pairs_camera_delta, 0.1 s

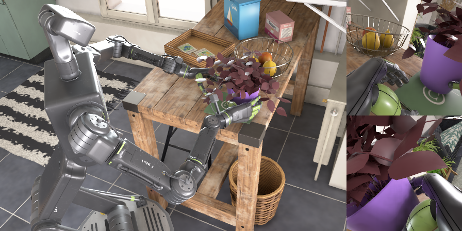R 285 -65 1383, 26 -46 85, 95 -2 -30, 96, tips 15 -16 121, 21 108 123, 4 109 123, -12 104 121, -28 103 103. L 181 -116 1494, 54 83 -15, -84 51 -19, 52, tips 15 -7 124, 21 -73 126, 4 -74 126, -12 -87 122, -28 -97 106. Camera 949, -10 -75 -66

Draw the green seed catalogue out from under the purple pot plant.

R: position x=+0 y=+0 z=+0 rotation rx=+0.0 ry=+0.1 rz=-0.1 grip=-2 thumb thumb_x=-2 thumb_y=+5 thumb_z=+1 index index_x=+0 index_y=-5 index_z=+2 middle middle_x=+0 middle_y=+0 middle_z=+0 ring ring_x=+0 ring_y=+0 ring_z=+0 little little_x=+0 little_y=+0 little_z=+0 | L: position x=+7 y=+4 z=-3 rotation rx=+1.2 ry=-1.2 rz=+0.4 grip=+1 thumb thumb_x=+0 thumb_y=+0 thumb_z=+0 index index_x=+0 index_y=+0 index_z=+0 middle middle_x=+0 middle_y=+0 middle_z=+0 ring ring_x=+0 ring_y=-1 ring_z=+0 little little_x=-2 little_y=-6 little_z=-3
